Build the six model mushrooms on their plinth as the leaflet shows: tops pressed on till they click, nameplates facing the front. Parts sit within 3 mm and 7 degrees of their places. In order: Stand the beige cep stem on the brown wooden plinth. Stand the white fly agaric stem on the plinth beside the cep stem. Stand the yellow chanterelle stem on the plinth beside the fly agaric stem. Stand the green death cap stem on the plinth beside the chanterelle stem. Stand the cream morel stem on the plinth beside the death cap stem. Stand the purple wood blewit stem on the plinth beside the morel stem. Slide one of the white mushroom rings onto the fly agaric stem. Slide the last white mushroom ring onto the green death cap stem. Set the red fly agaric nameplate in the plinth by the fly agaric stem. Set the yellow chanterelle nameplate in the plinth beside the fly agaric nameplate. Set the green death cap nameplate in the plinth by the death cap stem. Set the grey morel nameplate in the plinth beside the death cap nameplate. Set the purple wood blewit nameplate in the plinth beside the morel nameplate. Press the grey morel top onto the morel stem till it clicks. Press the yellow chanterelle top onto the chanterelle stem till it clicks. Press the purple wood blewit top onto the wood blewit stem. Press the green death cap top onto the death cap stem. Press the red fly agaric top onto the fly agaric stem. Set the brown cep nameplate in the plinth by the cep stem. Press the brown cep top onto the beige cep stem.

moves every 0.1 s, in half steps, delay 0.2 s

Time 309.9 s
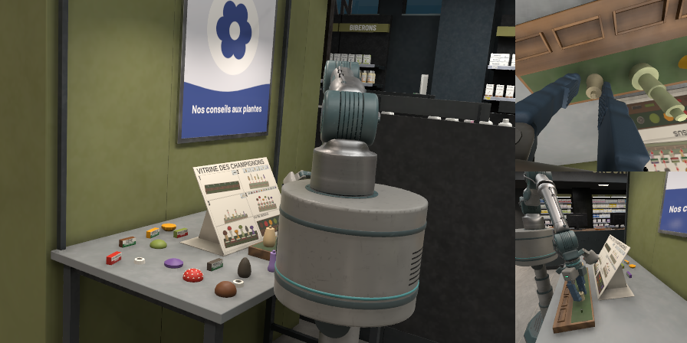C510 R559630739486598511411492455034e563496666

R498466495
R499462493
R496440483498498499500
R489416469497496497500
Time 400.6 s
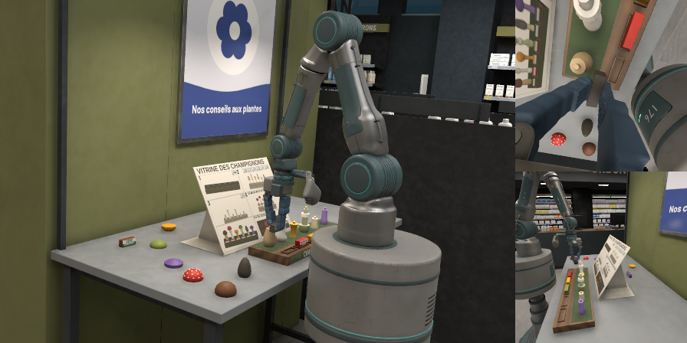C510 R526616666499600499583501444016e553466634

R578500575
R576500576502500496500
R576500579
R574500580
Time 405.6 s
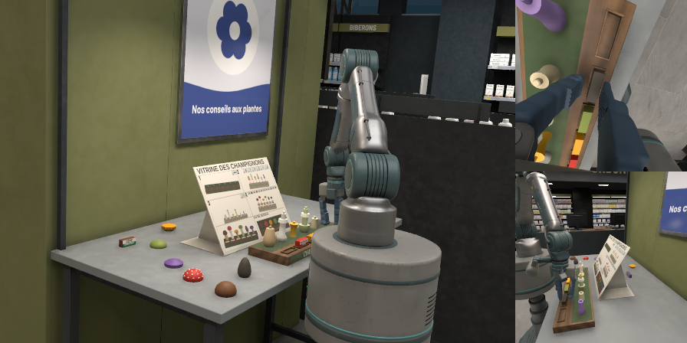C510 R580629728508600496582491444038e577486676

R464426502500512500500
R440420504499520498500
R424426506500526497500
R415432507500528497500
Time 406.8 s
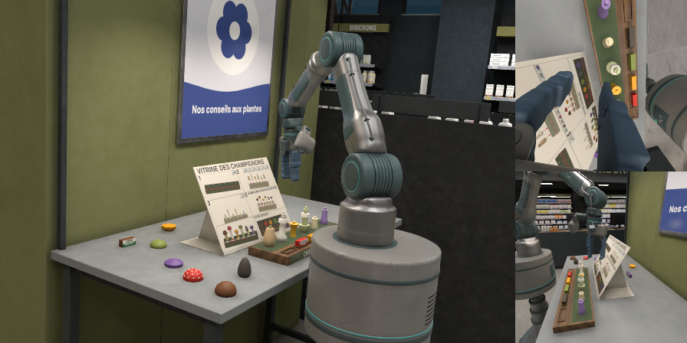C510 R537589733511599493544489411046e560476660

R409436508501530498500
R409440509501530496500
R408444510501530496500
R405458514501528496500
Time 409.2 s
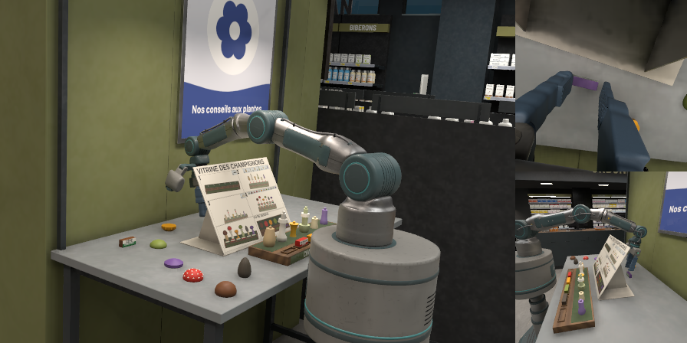C510 R460631733516597483443495418046e512538678

hold
hold
R502496496500500500520
hold
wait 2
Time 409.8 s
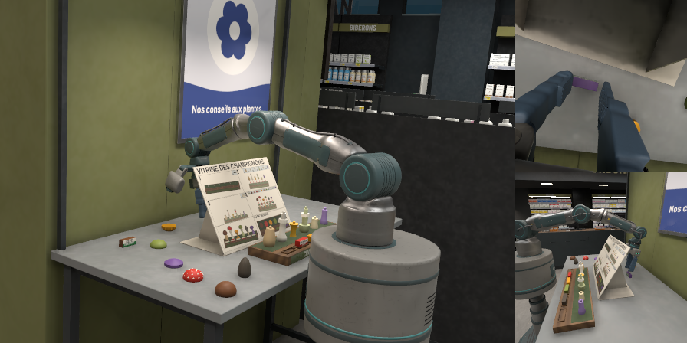C510 R460631733516597483443495418046e512538678

hold
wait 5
R502510496501500502500
R505524496
R505530496503500500500
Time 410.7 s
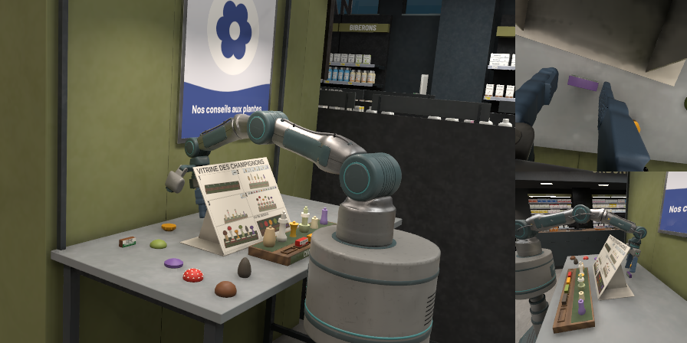C510 R460631733516597483443495418066e512538678

R503526498
R500520497
R500514497
R502506496
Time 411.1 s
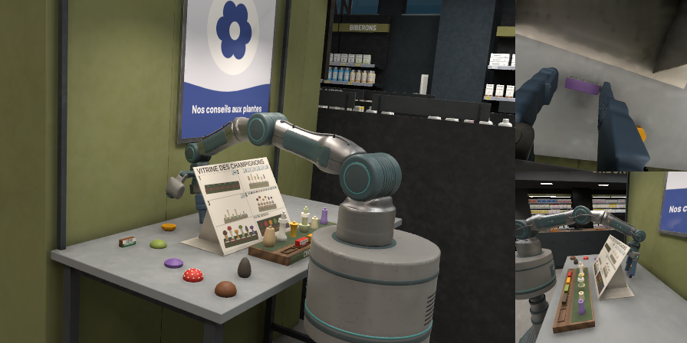C510 R461637734516598484443496418066e512540678

hold
hold
R500496497
hold
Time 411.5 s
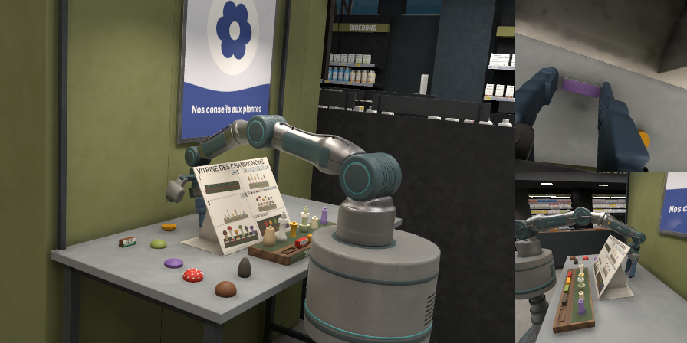C510 R461639733516598484443496418066e512541678

R500496497500500500479
R502496496
hold
hold
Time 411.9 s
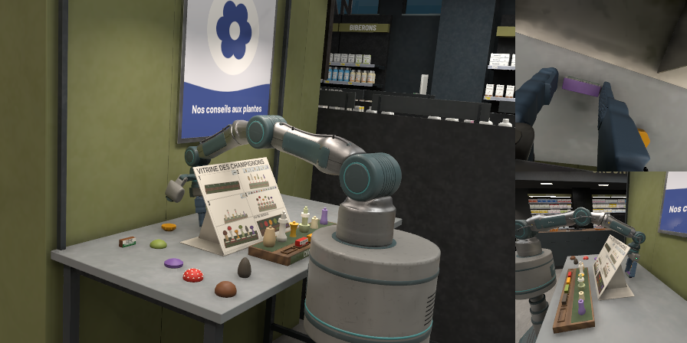C510 R460639734516598484443496418066e512542678

hold
hold
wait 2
R502472496
R502444496
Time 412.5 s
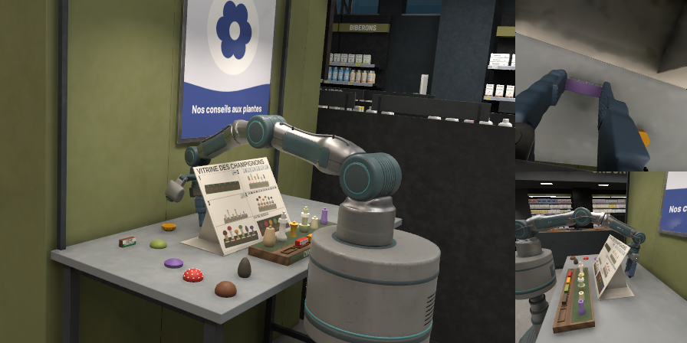C510 R460639733516598484443496418054e512541678

R502412496
R504398495
R503388498
R506386498
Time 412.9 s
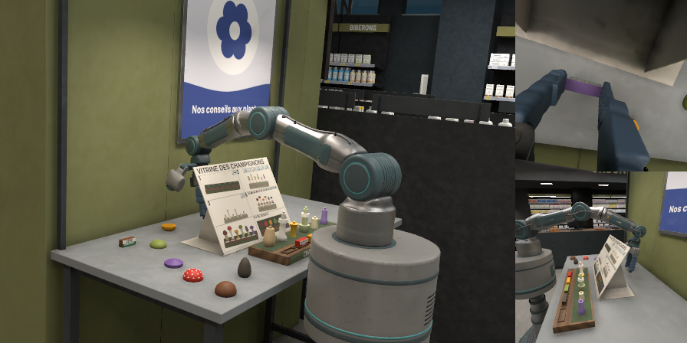C510 R460627733515598485443496418054e513535677

R513386501
R522388504
R535394507500502500500
R544396510500504500500
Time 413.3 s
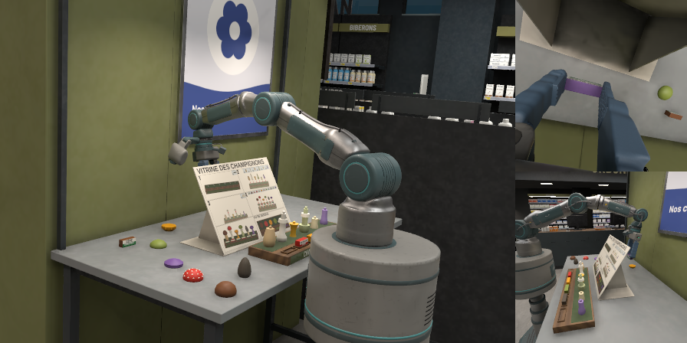C510 R462603734515598485443496418054e516523675

R549398514
R551400512499502498500
R553406508500504497500
R558414501500506497500
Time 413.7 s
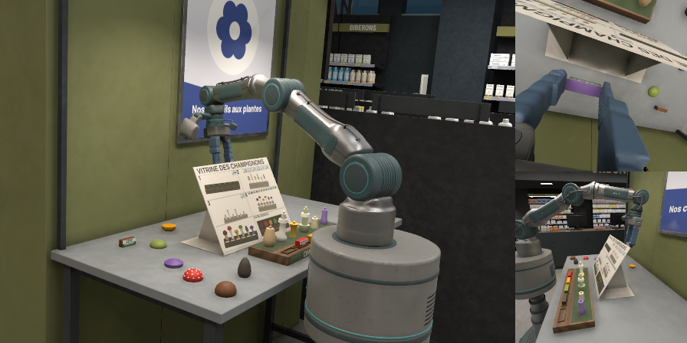C510 R471581737514598485441496419054e522512674

R572436485502512496500
R585462472502516496500
R591482466503516497500
R594496471503514497500
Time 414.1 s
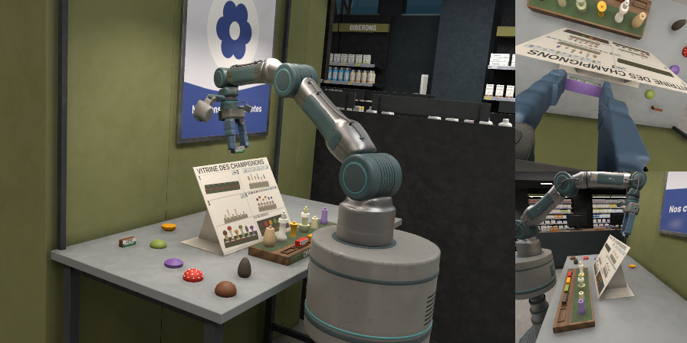C510 R484566737515598484436498423054e530501671

R596518483
R595540495
R595552502500496500500
R593556504500494500500
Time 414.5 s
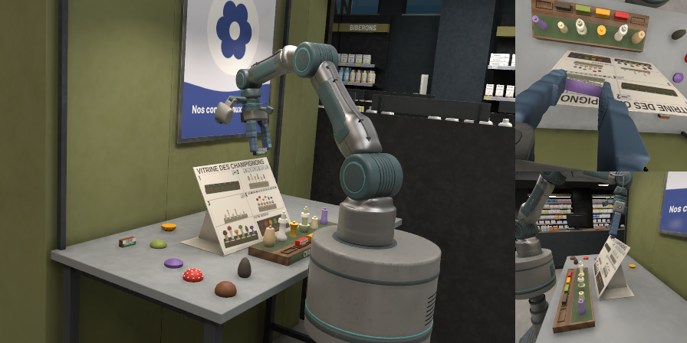C510 R505568733515598485430499428054e543485664

R595554503500494500500
R593556503500494500500
R593556504500494500500
R593558505500494500500
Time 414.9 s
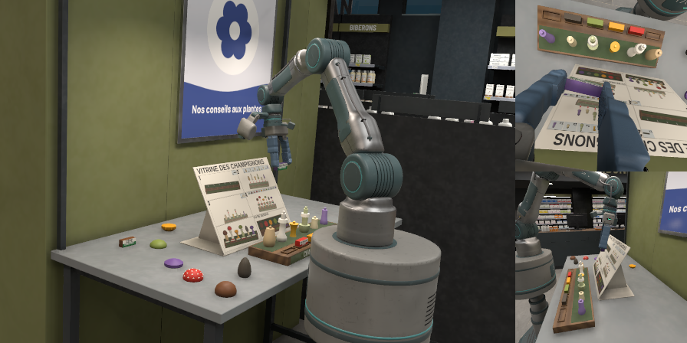C510 R524581734515598484433498426054e552481664

R593558506500494500500
R593558504500494500500
R593556505500496500500
R595556504500496500500
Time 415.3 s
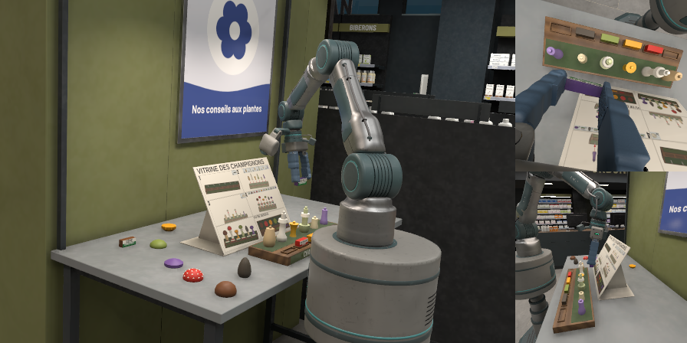C510 R544594736515598484437497423054e559482667

R593558503500494500500
R593558504500494500500
R592558504500494500500
R591558506500494500500
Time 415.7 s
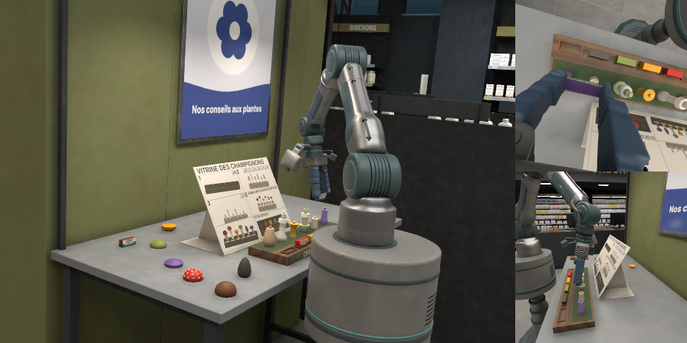C510 R562605738515598484439496421054e567484672

R581560504
R567560503502496499500
R540554500
R513542498
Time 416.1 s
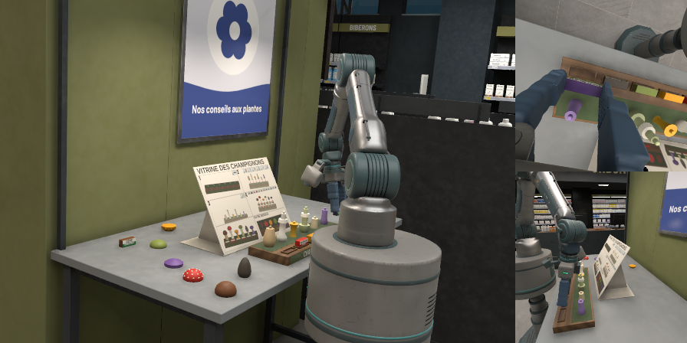C510 R582620739515598484442495419054e576490679

R500522497
R498506497
hold
hold
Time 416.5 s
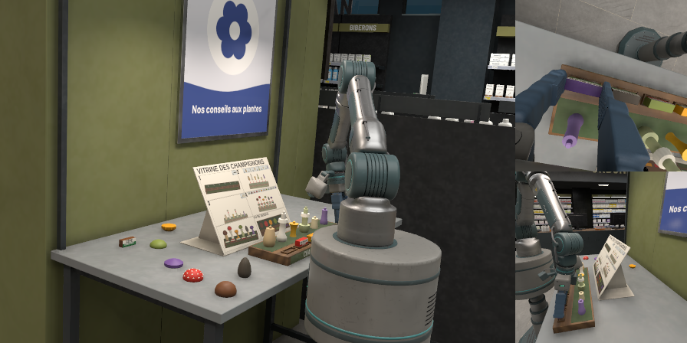C510 R586628739516598485443496418054e578495684

hold
hold
R502498499
R500498500
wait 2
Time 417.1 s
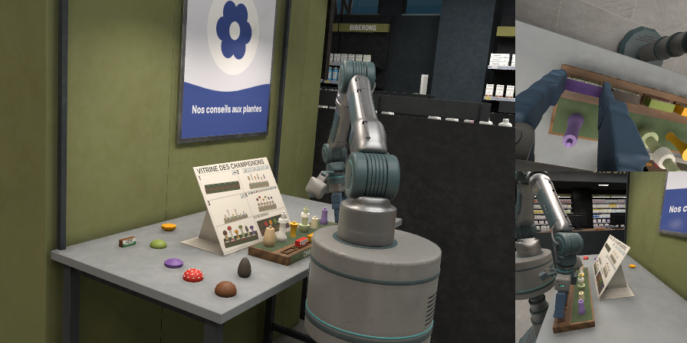C510 R585628739516598485443496418054e578495684

hold
R500500497
R500504497
R499508496500498500500
R501508494
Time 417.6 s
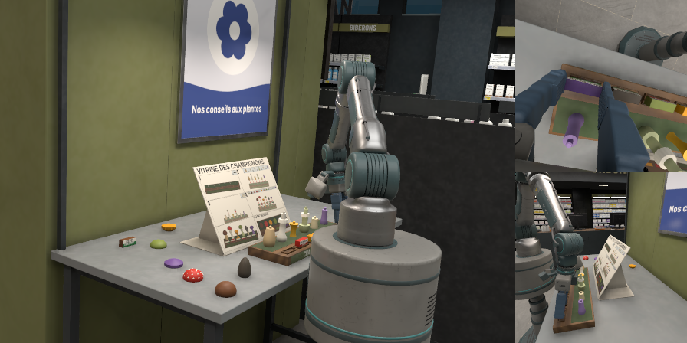C510 R585629740516598485443496418054e578495684

R502508496
R500508497
R500510497
R500506497
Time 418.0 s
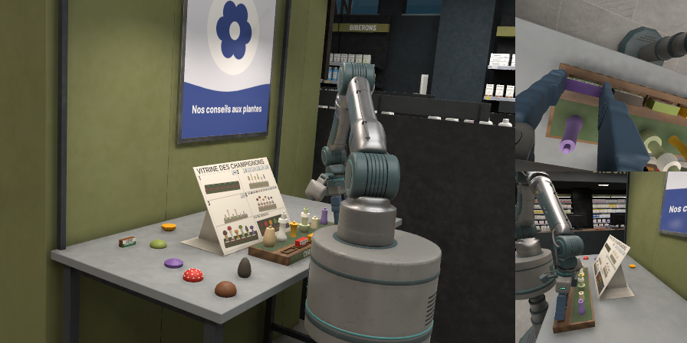C510 R585631739516598485444496417054e577496685

R500498497
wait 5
R500498497500500500510
R500498497500500500508
hold
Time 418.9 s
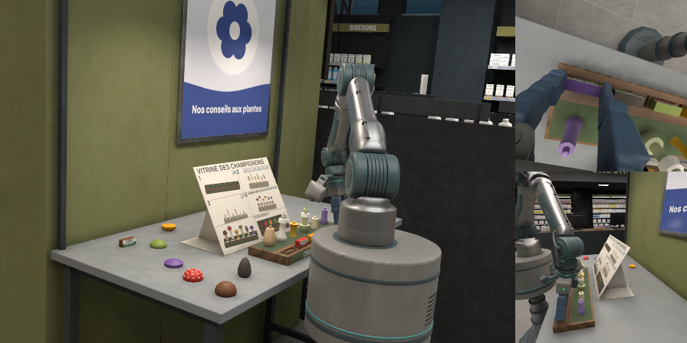C510 R585632739516598485444496417054e577497685

hold
hold
hold
R500484497
R499472496
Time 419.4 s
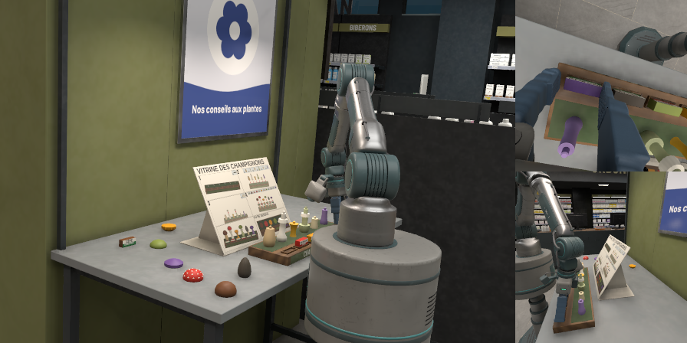C510 R585632739516598485444496417062e577497685

R498466494
R499466491
R489460481501500502500
R476456463
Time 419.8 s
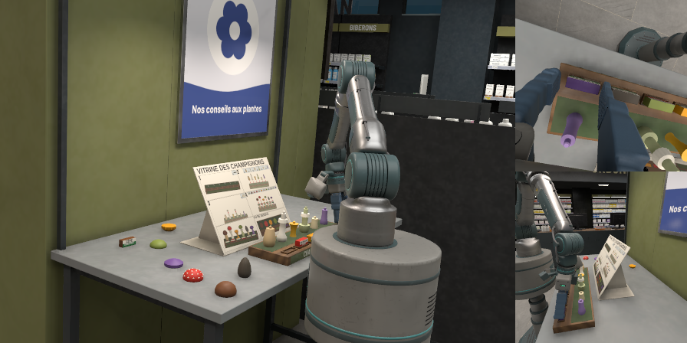C510 R585627739516598485444496417062e577494683

R459460441503500500500
R446474426503500500500
R439486416502500503500
R440492413
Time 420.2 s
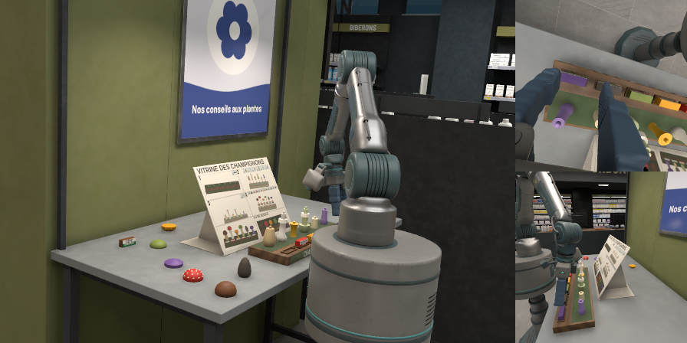C510 R581620734515598486444497417062e575486675

R440492413502502503500
R437494412
R437494412501500504500
R437494412501500504500
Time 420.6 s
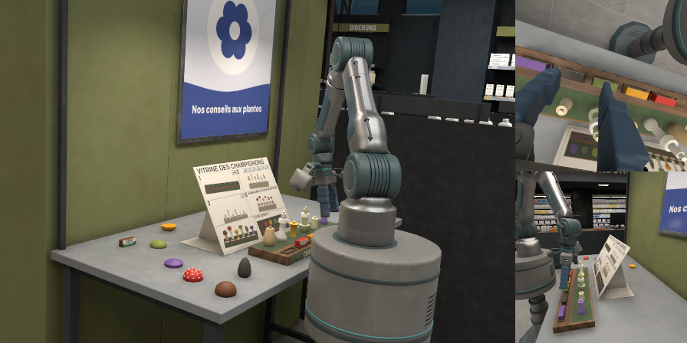C510 R569618717514598488444498417062e569478665

R440494413502500503500
R439494411502500503500
R437494412501500504500
R437494412501500504500
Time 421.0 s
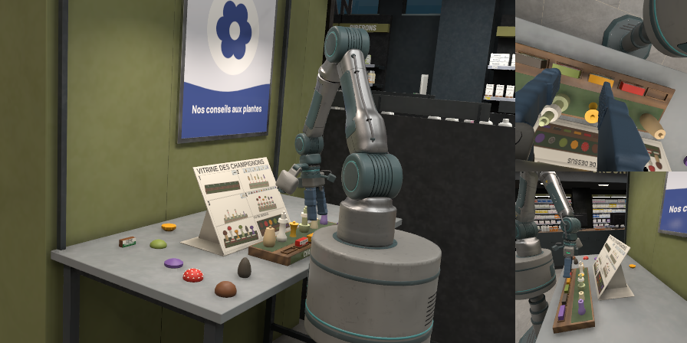C510 R553617696513599490444499417062e563472654

R439494414501500504500
R439494414501500504500
R436494413501500504500
R436494413501500504500
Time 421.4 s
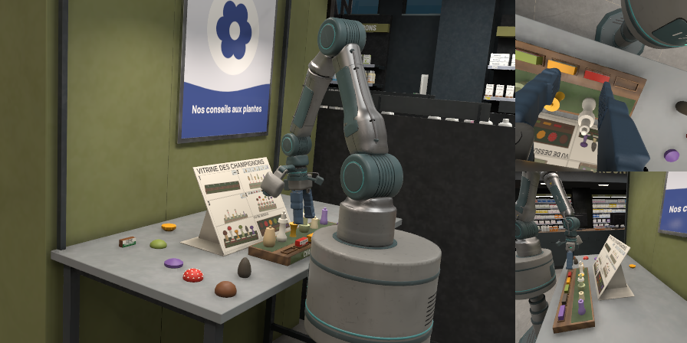C510 R540616678511599492444499417062e557468643

R438494412501500504500
R436494413501500504500
R436494413501500504500
R437496412501502504500
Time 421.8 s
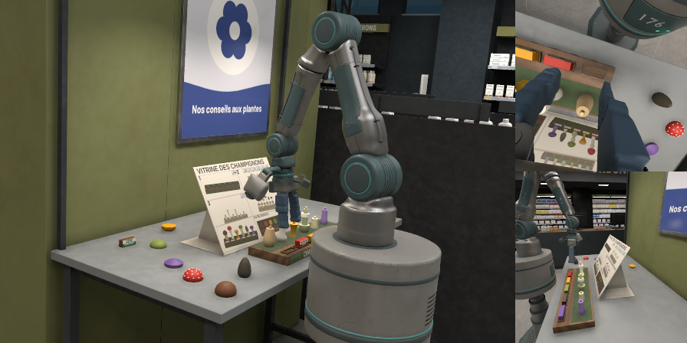C510 R527615660509599494444500417062e552466633

R437496412
R436496413501500504500
R437502414
R439510416501500504500
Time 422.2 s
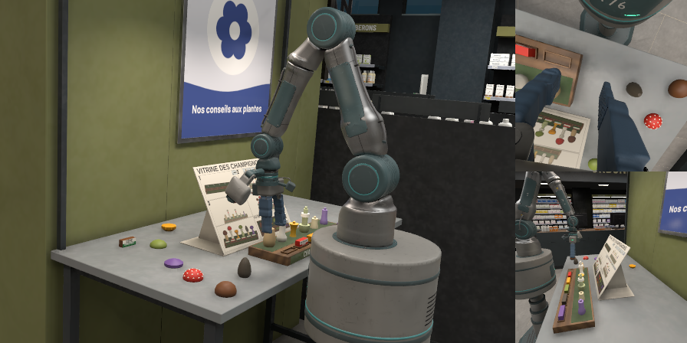C510 R513614642507600496444501417062e547465623

R444524427
R454536439499500503500
R472540461
R487536480
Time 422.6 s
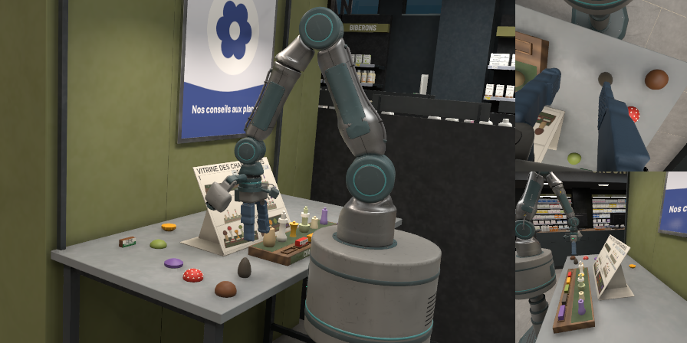C510 R501616626506600498444501417062e539467615

R496522493
hold
R501498502499500503500
R503498501
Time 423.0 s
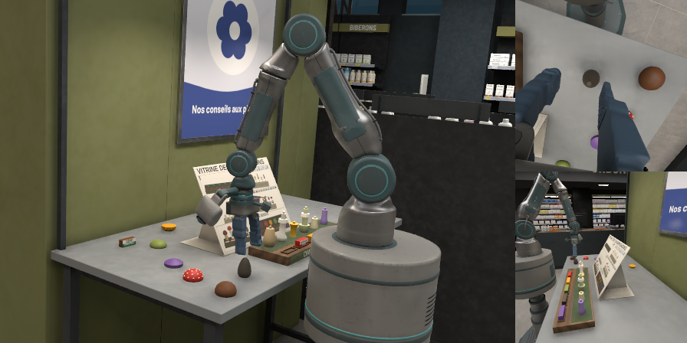C510 R496624619506600497444501417062e529472614

hold
R502502499500500500487
R501516502
R501532502499500498500
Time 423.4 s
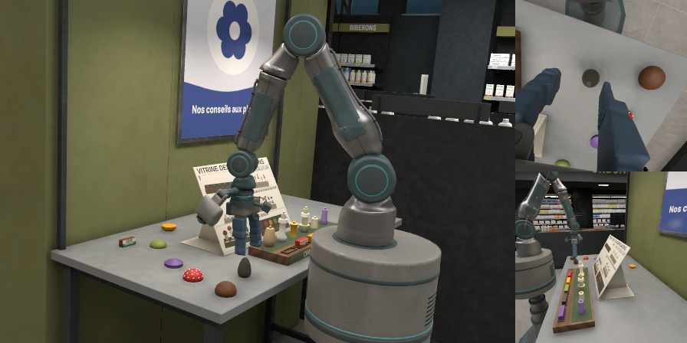C510 R496624619504600497444500417062e529472614

R501546502
R503552501
R503546501
R503538501
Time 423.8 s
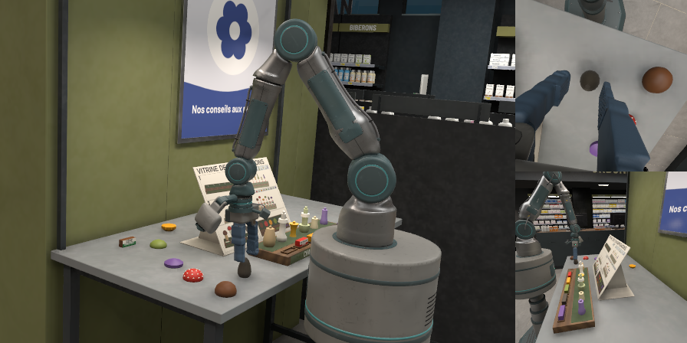C510 R496629619505600497444500417049e523476615

R503528501
R503520501
hold
hold
